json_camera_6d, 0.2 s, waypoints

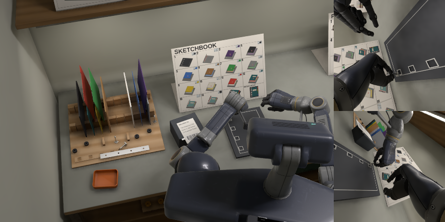R 431 -18 1708, -28 17 94, -88 -45 -18, 9, tips 15 30 124, 15 64 126, 6 44 74, -10 40 66, -21 39 60. L 284 9 1750, -37 32 87, -83 31 -47, 0, tips 15 -38 124, 16 -54 125, 6 -44 67, -10 -41 60, -21 -41 54. Base. Camera 1422, -4 -63 -77
{"right": {"position": [0.431, -0.018, 1.708], "rotation": [-0.394, 0.876, -0.277, -0.875, -0.450, -0.178], "gripper": 0.009, "thumb": [0.015, 0.030, 0.124], "index": [0.015, 0.064, 0.126], "middle": [0.006, 0.044, 0.074], "ring": [-0.010, 0.040, 0.066], "little": [-0.021, 0.039, 0.060]}, "left": {"position": [0.284, 0.009, 1.750], "rotation": [0.421, 0.895, -0.145, -0.826, 0.313, -0.469], "gripper": 0.000, "thumb": [0.015, -0.038, 0.124], "index": [0.016, -0.054, 0.125], "middle": [0.006, -0.044, 0.067], "ring": [-0.010, -0.041, 0.060], "little": [-0.021, -0.041, 0.054]}, "base": [0.000, 0.000, 0.000]}

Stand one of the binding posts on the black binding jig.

{"right": {"position": [0.431, -0.018, 1.708], "rotation": [-0.394, 0.877, -0.277, -0.875, -0.449, -0.178], "gripper": 0.009, "thumb": [0.015, 0.030, 0.124], "index": [0.016, 0.064, 0.126], "middle": [0.006, 0.044, 0.074], "ring": [-0.010, 0.040, 0.066], "little": [-0.021, 0.039, 0.060]}, "left": {"position": [0.285, 0.010, 1.751], "rotation": [0.417, 0.892, -0.174, -0.846, 0.310, -0.434], "gripper": 0.000, "thumb": [0.016, -0.042, 0.123], "index": [0.016, -0.050, 0.124], "middle": [0.006, -0.044, 0.066], "ring": [-0.010, -0.041, 0.060], "little": [-0.021, -0.041, 0.054]}, "base": [0.000, 0.000, 0.000]}
